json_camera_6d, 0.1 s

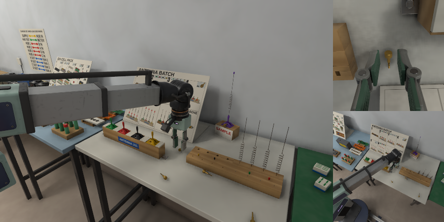R 52 136 780, 2 91 41, -83 -22 51, 25. Base. Camera 476, -2 -91 -41
{"arm": {"position": [0.052, 0.136, 0.780], "rotation": [-0.555, 0.350, -0.754, -0.832, -0.216, 0.512], "gripper": 0.025}, "base": [0.000, 0.000, 0.000]}

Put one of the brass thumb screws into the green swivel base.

{"arm": {"position": [0.053, 0.150, 0.786], "rotation": [-0.555, 0.350, -0.755, -0.831, -0.214, 0.513], "gripper": 0.025}, "base": [0.000, 0.000, 0.000]}
